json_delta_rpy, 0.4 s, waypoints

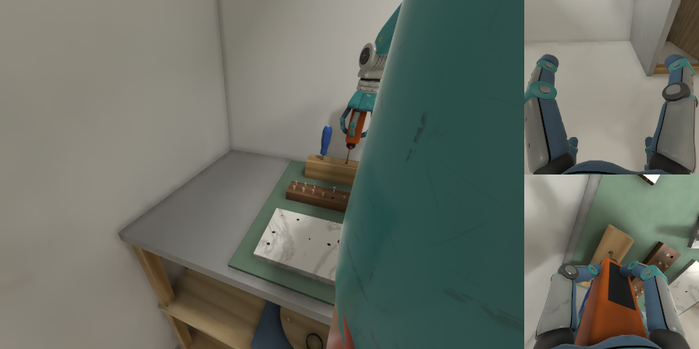R 185 -775 195, 5 1 -100, 13 99 2, 37, tips 0 -26 122, 24 0 122, 0 24 122, -26 0 122. L 413 70 183, 49 -87 1, -60 -35 -72, 126, tips 0 86 115, 86 0 115, 0 -86 115, -86 0 115. Base. Head -59 30. Camera 122 -78 399, 44 -74 -50, -86 -51 0

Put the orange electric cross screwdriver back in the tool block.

{"right": {"position": {"x": 0.1, "y": -0.6, "z": -29.1}, "rotation": {"roll": -0.1, "pitch": 0.1, "yaw": -0.1}, "grip": 0.18, "thumb": {"thumb_x": 0.0, "thumb_y": 36.0, "thumb_z": -24.6}, "index": {"index_x": -46.0, "index_y": 2.0, "index_z": -38.0}, "middle": {"middle_x": -1.0, "middle_y": -46.0, "middle_z": -47.0}, "ring": {"ring_x": 47.0, "ring_y": 1.0, "ring_z": -50.0}}, "left": {"position": {"x": 0.5, "y": 0.2, "z": -0.2}, "rotation": {"roll": -0.3, "pitch": -0.8, "yaw": -0.3}, "thumb": {"thumb_x": 0.0, "thumb_y": -0.1, "thumb_z": 0.0}, "index": {"index_x": -0.1, "index_y": 0.0, "index_z": 0.1}, "middle": {"middle_x": 0.0, "middle_y": -0.5, "middle_z": -0.1}, "ring": {"ring_x": -0.1, "ring_y": 0.0, "ring_z": -0.6}}, "base": {"forward": 0.1, "left": 0.0, "turn_left": 0.0}}
